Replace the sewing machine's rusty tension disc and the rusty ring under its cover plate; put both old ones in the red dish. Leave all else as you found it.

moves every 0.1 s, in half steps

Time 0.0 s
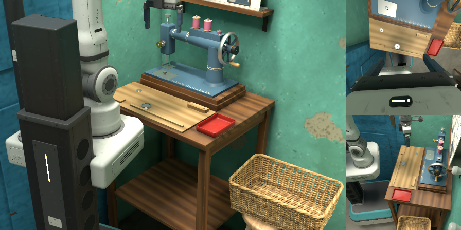C527 R494621647500600499592500461110e442538574

hold
B496500500
B485500500
B472500499
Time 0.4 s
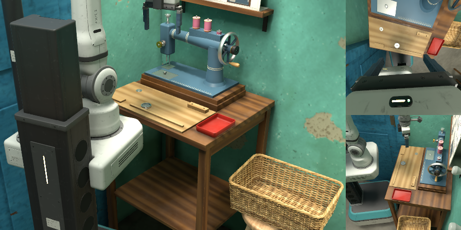C527 R493622644500600499592500461110e441538572

B463500499
B462500499
B469500499
B482500499
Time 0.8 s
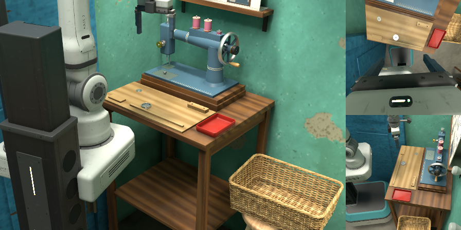C527 R487621631500600499592500461110e436538559

hold
hold
hold
hold
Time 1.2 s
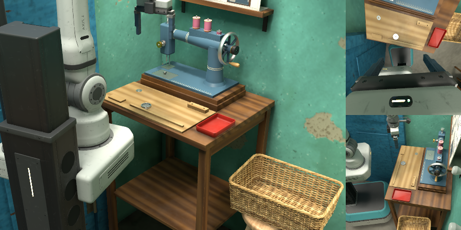C527 R487621630500600499592500461110e435538557

hold
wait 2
B500500500
R500504500
R500512500e500512500
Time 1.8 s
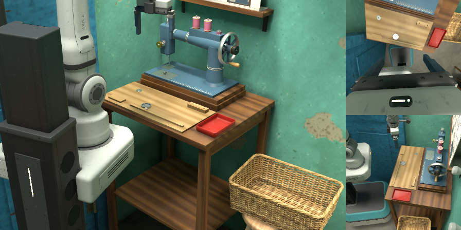C527 R487622631500600499592500461110e435538557

R500524500e500526500
R500536500e499540498
R500544500e500544500
R500554500e501546502
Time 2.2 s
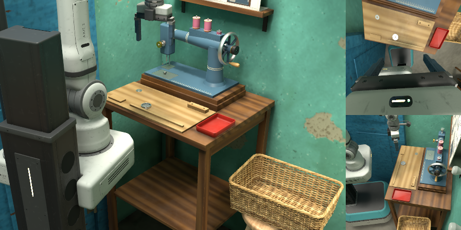C527 R487628631500600499592500461110e435544557

R500556500e502546503
R500552500e501546502
R500544500e500546500
R500544500e499546498
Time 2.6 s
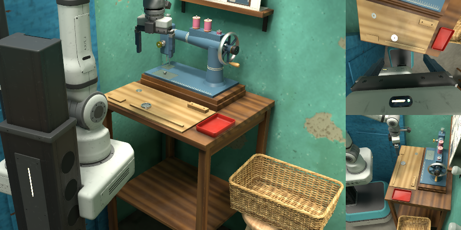C527 R487639631500600499592500461110e436553558

R500544500e499546498
R500546500e500546500
R500542500e500546500
R500544500e500546500
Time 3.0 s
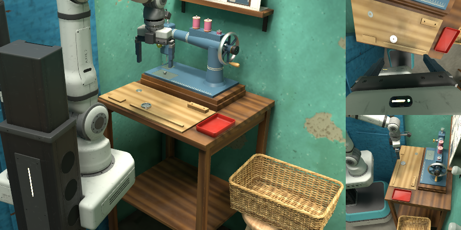C527 R487648631500600499592500461110e436563558

R500544500e500546500
R500546500e500546500
R500546500e500546500
R500544500e500546500
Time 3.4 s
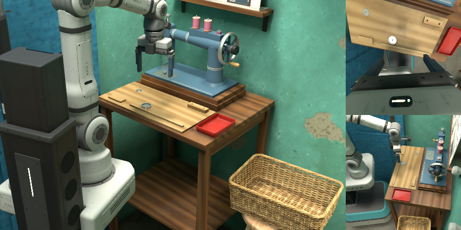C527 R487657631500600499592500461110e436572558

R500546500e500546500
R500546500e500546500
R500544500e500546500
R500540500e499546498
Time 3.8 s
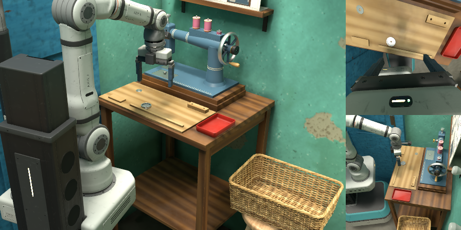C527 R487667631500600499592500461110e436581558

R500532500e498546497
R500524500e498534497
hold
hold
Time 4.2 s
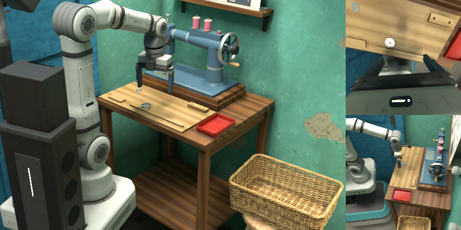C527 R487671631500600499592500461110e435588557

hold
hold
hold
R500500507503498498460
R499498517509496492460
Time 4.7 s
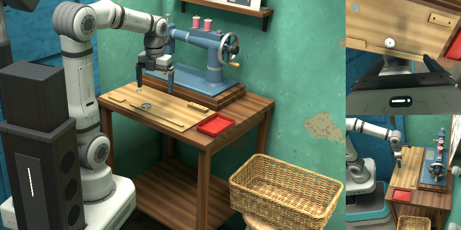C527 R487671631500600499592500461110e435588557

R500496536516492485460
R500494550523490480460
R502492561527488475460
R500490562530488473460
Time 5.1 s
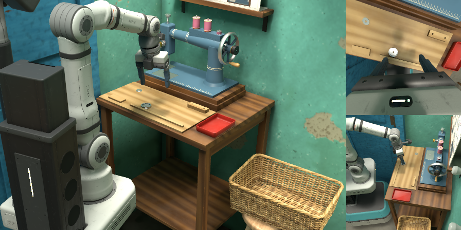C527 R488670640513598514594492467082e434588555

R498490563529486471500
R500488565529486471500
R500488565528488470500
R501488564528488470500
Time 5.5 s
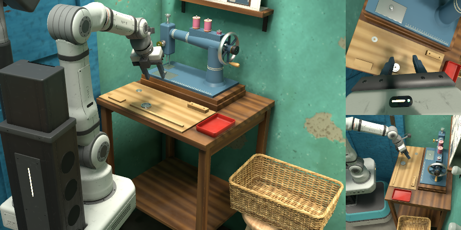C527 R488668653530589534594479473051e433588552

R500488565527488468500
R501486564527490468500
R499486560525490469500
R499488556523490473500
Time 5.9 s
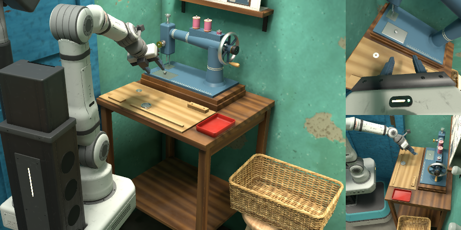C527 R488666666545573551589463474051e434588553

R497490550521492474500
R496490545520494475500
R498488544517494475500
R501488545517494475500
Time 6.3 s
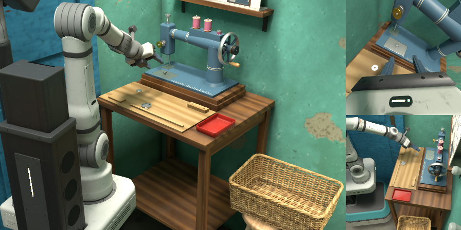C527 R487664674552559561584453474051e436588558

R501486549519494471500
R497484554522494469500
R496482560523494466500
R495482561523496466500
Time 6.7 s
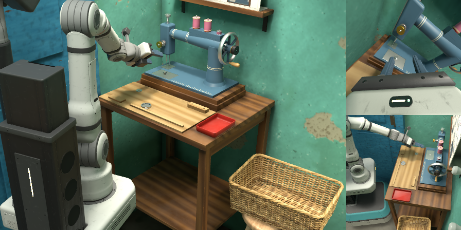C527 R487661686561536571573439469051e438588568

R496480560525496465500
R495482558523496466500
R495484551520498468500
R495486539516498473500
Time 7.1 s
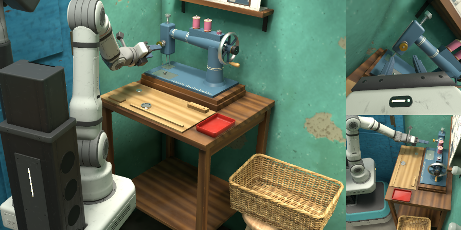C527 R486658697564511576558428461051e439591582

R496490527511498481500
R498494516508500490500
R498496508504500495500
hold
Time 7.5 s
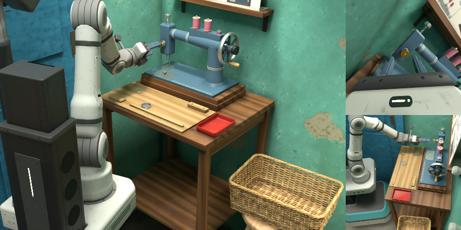C527 R485656702564500576551426457051e439592589

hold
hold
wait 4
R509498506500500500484
R515496512
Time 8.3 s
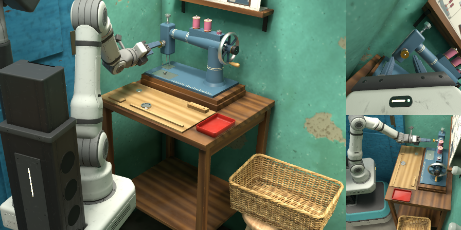C527 R486656702564500577551426457051e439592589

R517496515
R513496513505500504500
R510498508524500530500
R506500506547500557500
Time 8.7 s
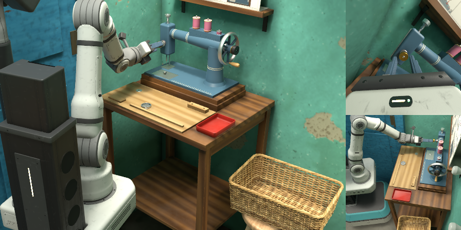C527 R489656704564500577560437450035e441593591

R504498502561500575500
R502498503565500577500
R504498502566500579500
R502500503561500575500
